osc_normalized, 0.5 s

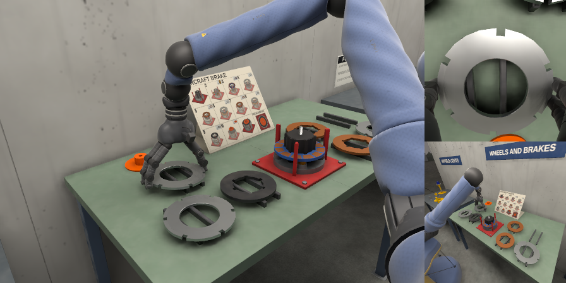R 668 -479 24, 5 7 -100, 57 81 9, 152, tips 0 -96 173, 15 96 172, -15 95 172. Base. Camera 244 291 513, 34 -85 -41, -94 -35 -4

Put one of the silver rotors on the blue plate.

[-0.004, -0.001, 0.024, 0.000, 0.000, 0.000, -0.99, 0.000, 0.000, 0.000, 0.000, 0.000, 0.000, 0.000, 0.000, 0.000, 0.000, 0.000, 0.000]
